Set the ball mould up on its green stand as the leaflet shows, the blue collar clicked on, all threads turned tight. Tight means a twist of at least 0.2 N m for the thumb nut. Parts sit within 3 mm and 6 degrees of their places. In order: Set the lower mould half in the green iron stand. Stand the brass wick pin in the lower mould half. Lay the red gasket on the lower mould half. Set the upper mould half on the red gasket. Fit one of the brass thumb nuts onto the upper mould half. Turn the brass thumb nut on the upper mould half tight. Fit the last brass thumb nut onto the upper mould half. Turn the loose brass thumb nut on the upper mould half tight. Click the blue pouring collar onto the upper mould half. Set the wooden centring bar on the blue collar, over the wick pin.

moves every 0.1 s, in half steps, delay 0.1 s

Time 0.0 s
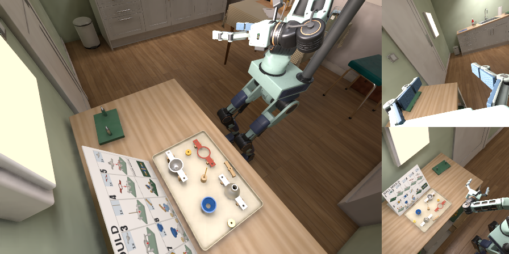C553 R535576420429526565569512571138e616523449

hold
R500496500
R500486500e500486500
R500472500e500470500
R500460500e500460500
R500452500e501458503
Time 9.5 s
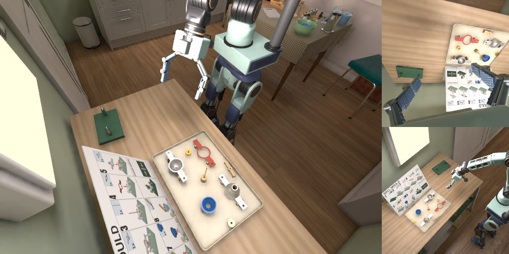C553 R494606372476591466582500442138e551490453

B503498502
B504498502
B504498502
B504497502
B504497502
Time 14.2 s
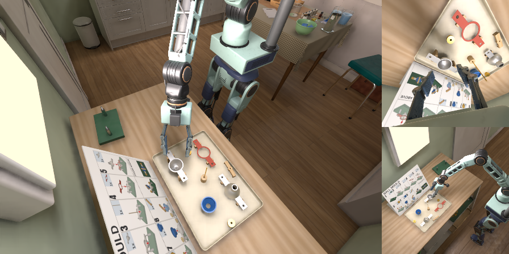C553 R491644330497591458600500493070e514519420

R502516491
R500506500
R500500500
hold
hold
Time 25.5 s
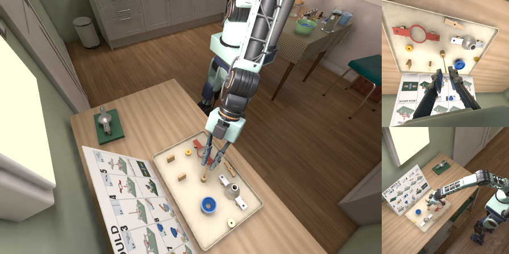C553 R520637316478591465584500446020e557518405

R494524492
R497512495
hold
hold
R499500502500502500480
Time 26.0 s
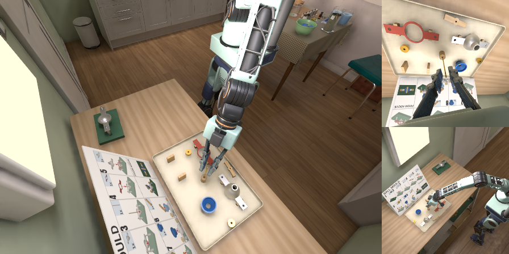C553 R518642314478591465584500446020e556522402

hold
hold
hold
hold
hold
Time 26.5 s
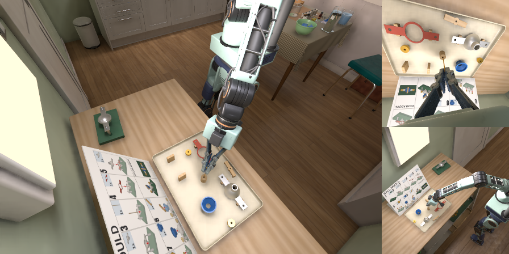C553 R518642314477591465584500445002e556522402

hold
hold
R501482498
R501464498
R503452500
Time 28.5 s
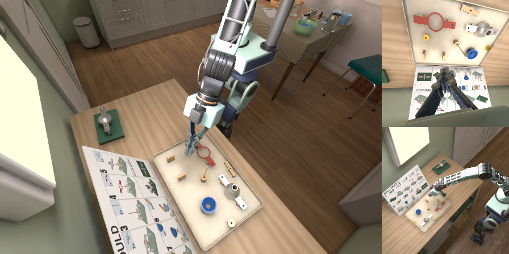C553 R504627323476591466581500442000e548512412

R571512474500494500500
R565516476500494500500
R544518482
R525516489
R511512493
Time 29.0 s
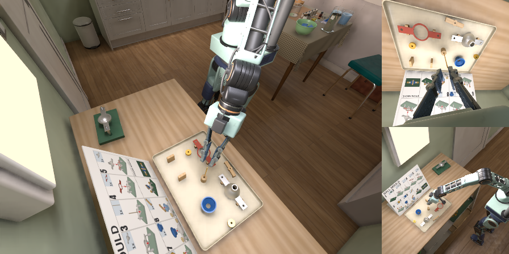C553 R519631317477591465584500445020e556514408

hold
hold
hold
hold
R500512500
R500526497500498503500
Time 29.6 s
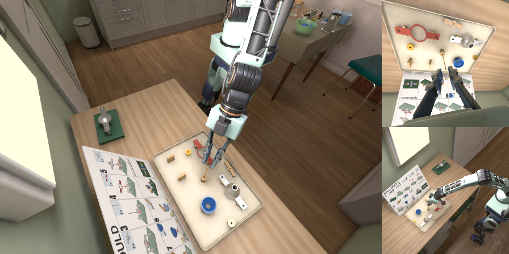C553 R520632316477591464584499445020e557515407

R496538492
R493538486500500500500
R492534488
R494524492
R498512496
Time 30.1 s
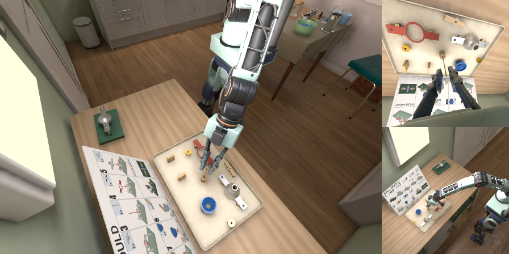C553 R518641314477591465584500446020e556521402

hold
hold
R500500500500500500480
hold
hold
hold
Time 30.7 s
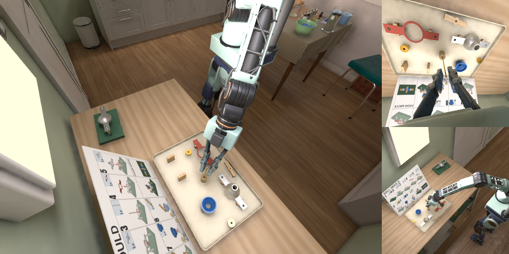C553 R518642314477591465584500446012e556522402

hold
hold
hold
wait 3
R503500500
hold
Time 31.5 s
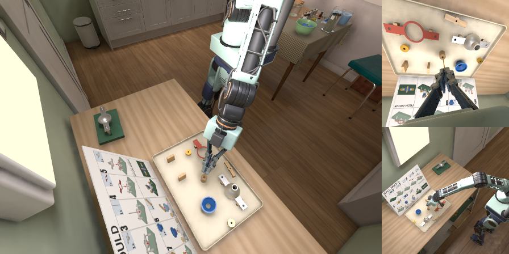C553 R518642314477591465584501446002e556522402

hold
R503482500
R501464498
R501452498
R499452502
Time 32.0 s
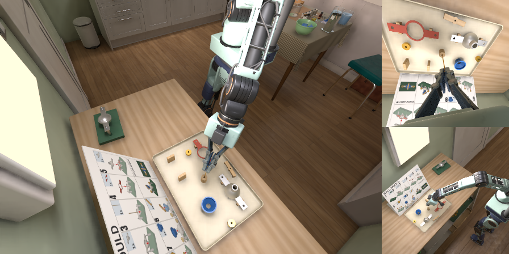C553 R519637314476591465584501446002e557520403

R485462508
R466476519
R441482534500504500500
R416482547500506500500
R405484554500508500500
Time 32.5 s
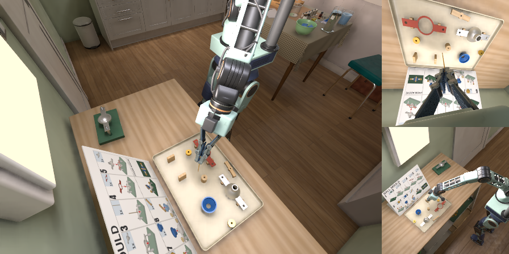C553 R509629319476591465583500444002e553514408

R404488555500510500500
R401488556500512500500
R401488556502512501500
R404488555502512501500
R404490555500512500500
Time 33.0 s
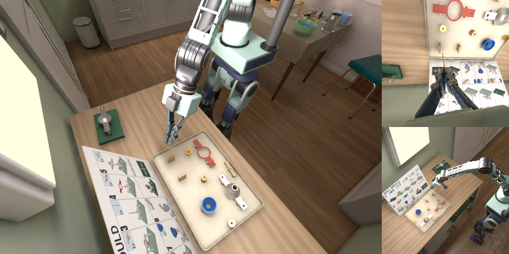C553 R483625334473591467577501437002e540510416

R404490555500510500500
R401490556500510500500
R403490554500512500500
R403492557499512502500
R403494557500512503500
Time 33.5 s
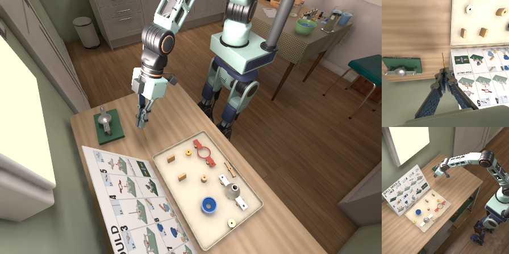C553 R457623349470591470570500429002e527509423

R404492555502510501500
R405494554500510500500
R403494554499512502500
R403494557499512502500
R404496555500510500500
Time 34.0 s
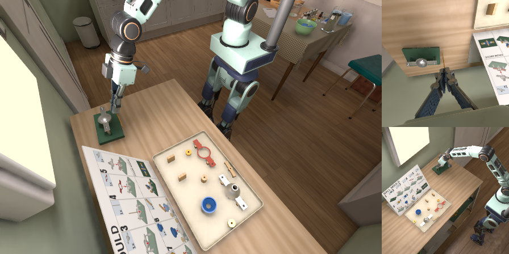C553 R431621365466590474563501422002e515512429

R410498552500508500500
R416500547499506502500
R435504537500504503500
R455510525
R481526510
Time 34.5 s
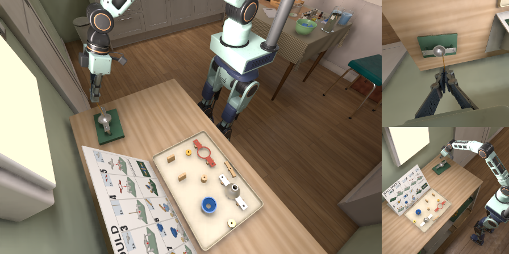C553 R410621377465590476558501419002e503519434

R495538503
R500538500
R500528500
R502516501
hold
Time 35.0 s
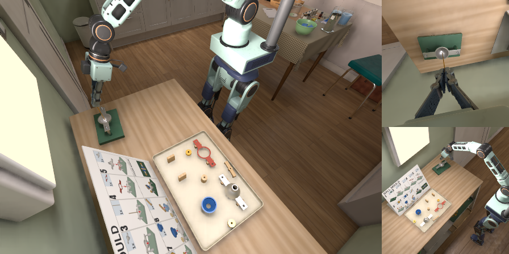C553 R409629378464590476558501419002e499523434

hold
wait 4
R500506500498502499500
R499512502
R499516502
R500514500
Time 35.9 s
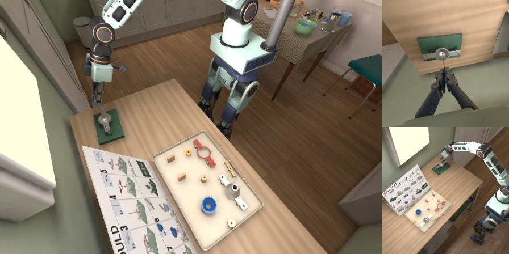C553 R408631378465590476557500418002e498524434

R500512500
R500512500
R500512500
R502514501
hold
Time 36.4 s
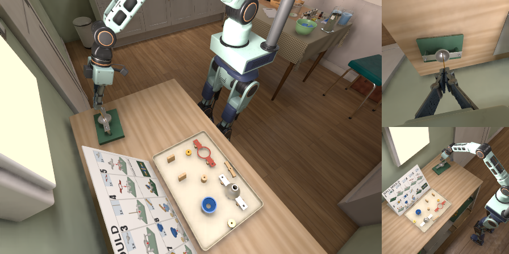C553 R408633378465590475557500418002e497525433

hold
hold
R500498500
hold
hold
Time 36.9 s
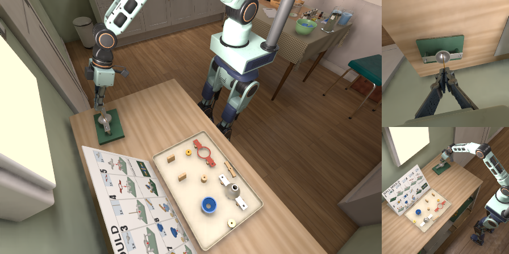C553 R409635379465590476557500418002e497526433

R500500500500500500514
hold
hold
hold
hold
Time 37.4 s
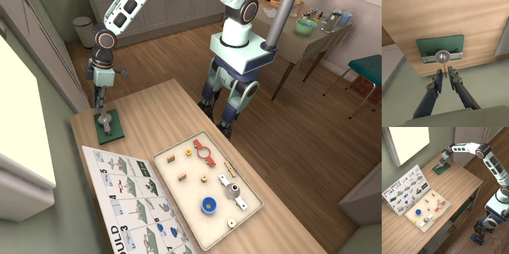C553 R408635378465590476557500418020e497526433

hold
hold
R506484505
R512470507
R517456511
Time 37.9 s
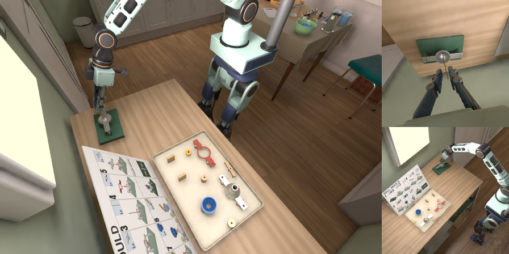C553 R409634379465590476557500418020e498525434

R519456511
R527466505
R539482496500498500500
R565494484500490500500
R589500478500480500500
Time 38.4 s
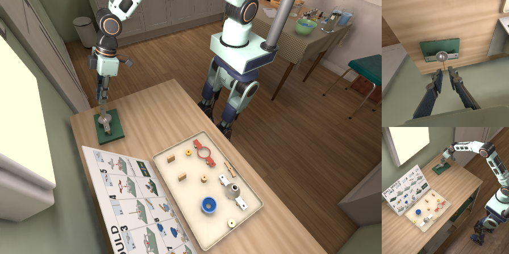C553 R416625380465590475558500418020e504516436

R601504472500470500500
R602506471501466498500
R600510471501464498500
R601510470501462498540
R600512471501462498540
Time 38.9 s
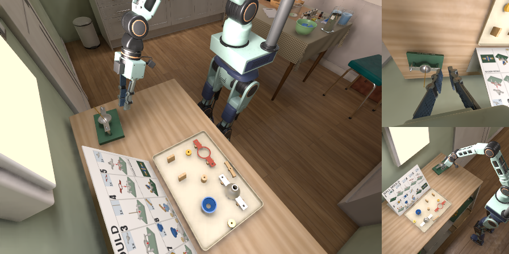C553 R442626373472590467577501437020e512507441

R600512471498462499540
R601514470500462497536
R599514468500462497500
R599518468501462498500
R598520470500462500500
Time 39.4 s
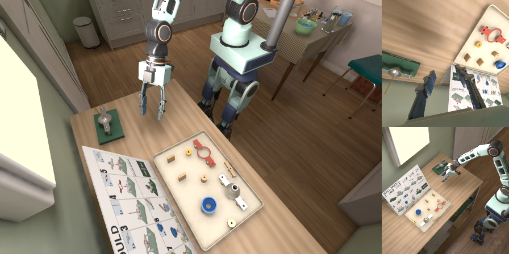C553 R469630365486590460595501468060e513505444

R599522468498462499500
R597524469500462497500
R597528469501462498500
R596532466500462500500
R593538466498464499500
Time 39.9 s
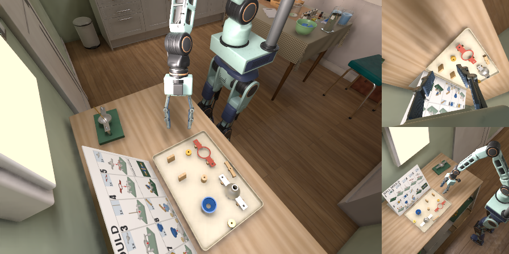C553 R495636356501591458600501503068e512507441

R585544467498468499500
R568552471501476498500
R550552474501484498500
R525542482
R511528491
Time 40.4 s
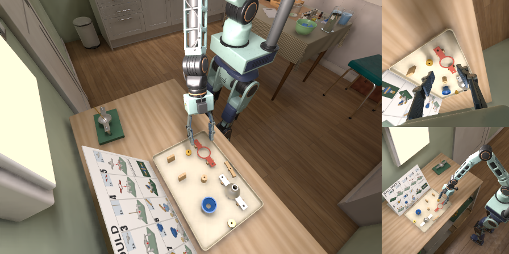C553 R516649347512591460596500528068e509516429

R505512497
R500504500
hold
hold
R500500500500498500500
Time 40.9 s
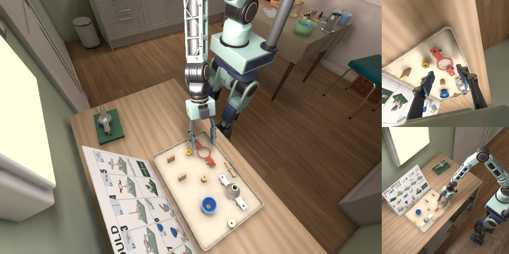C553 R517653346512591460596500529068e509519426

hold
hold
hold
R503512497
R502526494
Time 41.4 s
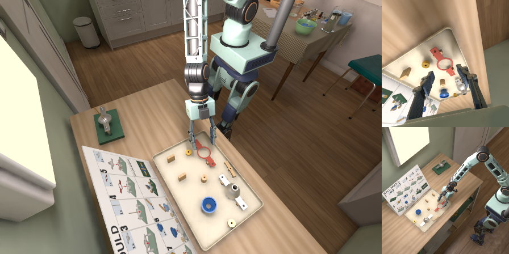C553 R517653346513591460596500530068e508519427

R504540493
R505544491
R505536491
R502524491499500502500
hold
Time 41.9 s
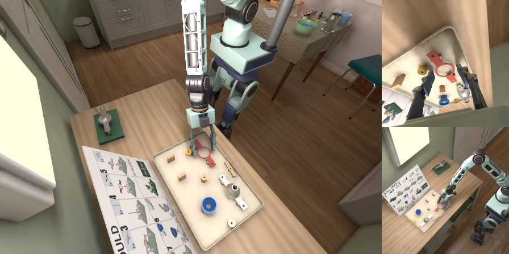C553 R518662344513591460595500530068e507526421

hold
R502500501
R500502500500500500487
hold
hold
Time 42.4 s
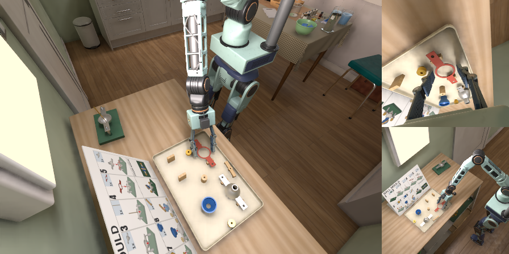C553 R518663344512591459595500530066e507527420

hold
hold
hold
R499484502500500500496
R492468504
R468452510
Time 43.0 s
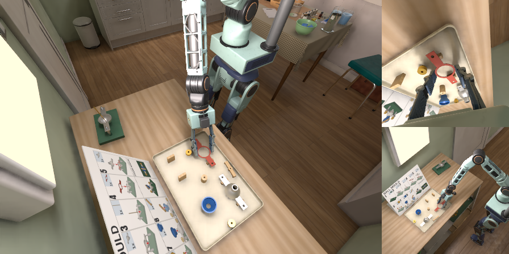C553 R518661344512591459595500530058e507526420

R445442516
R424440522498502499500
R413446526500504500500e474480562
R409452528500504500500e477486556
R408456530500504500500e476490553
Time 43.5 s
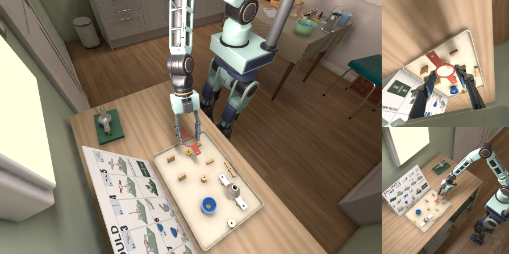C553 R500647350511591459596501528057e502519434

R406460528500504500500
R405462530500504500500
R402464530500504500500
R403468529500504500500
R402470530500504500500
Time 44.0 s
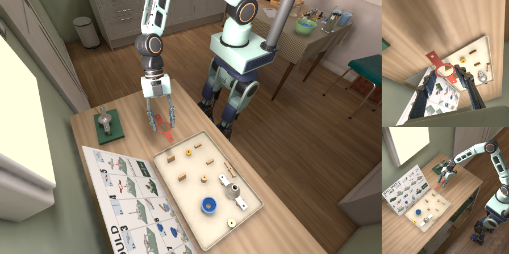C553 R474636358510591459597500525057e496518448

R402470530499504502500
R403472531499504502500
R402476530500504500500
R398478532500504500500
R398480532500504500500
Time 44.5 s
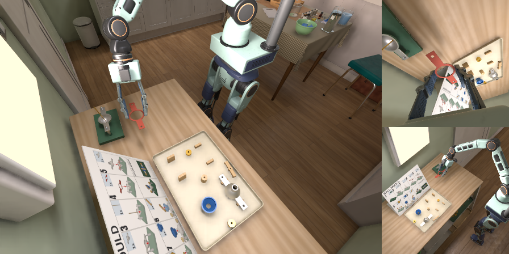C553 R448628367509591459598500521057e490522456

R399482533500504503500
R398484532500504503500
R399488530499504502500
R402492530500504500500
R416498526
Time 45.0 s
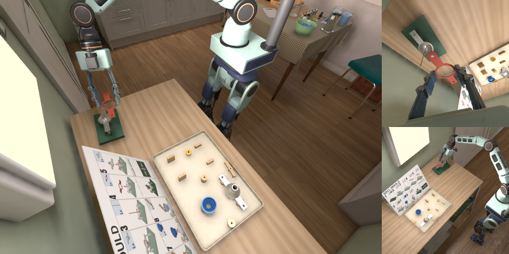C553 R421624376508591458598500518057e482534457

R434504520500502503500
R456512513
R476520506499502502500
R490542502
R496562502
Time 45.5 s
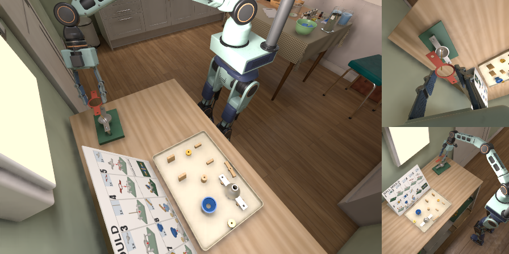C553 R408627380507591458599501517057e477547454

R498572499
R500568500
R501550498
R500530500
R500514500
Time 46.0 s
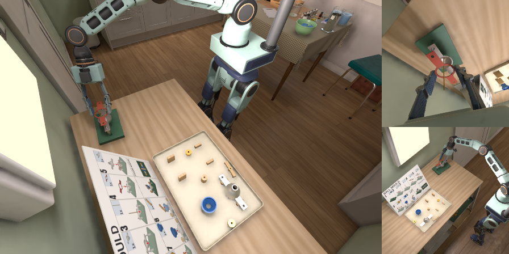C553 R407643380506590458599501517057e474555454

hold
hold
hold
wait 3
R500506500
R500514500501498498500
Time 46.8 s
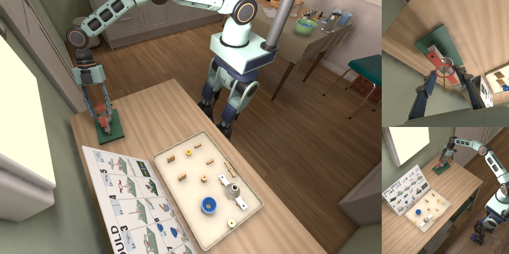C553 R407644380506591458599501517057e474556454

R500518500
R500516500
R500516500
R500518500
R500518500
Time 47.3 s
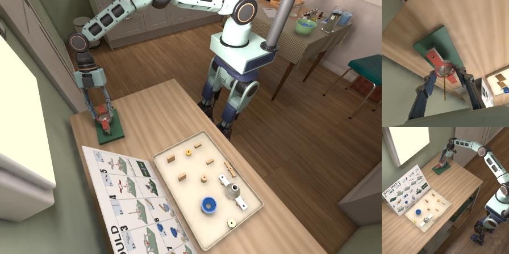C553 R408649380507591459598500518057e473559453

R499518502
hold
R500504500
hold
hold
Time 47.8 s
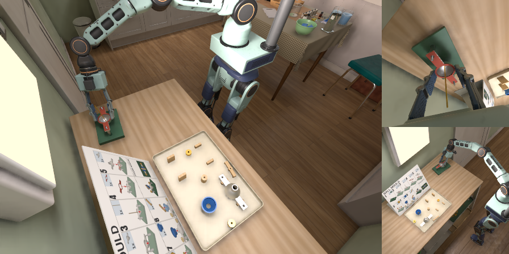C553 R407652380507591459598500518057e473561453

hold
R500500500500500500510
hold
hold
hold
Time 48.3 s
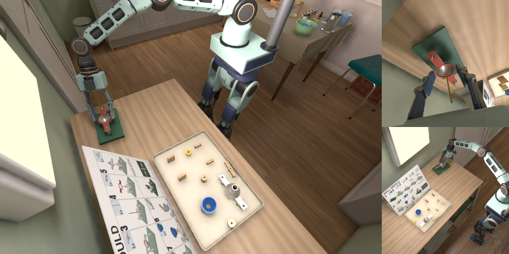C553 R407652380507591459598500518068e473561452

hold
hold
R499484507
R497464513
R499434517
R503412513
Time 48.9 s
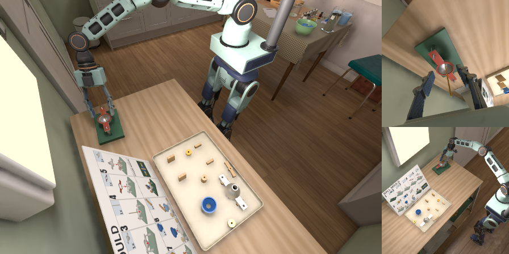C553 R407647382507591459598500518068e473558454

R511400493500504500500
R519400471500508500500
R531410448501508498500
R538424436501510498500
R547436425500512500500
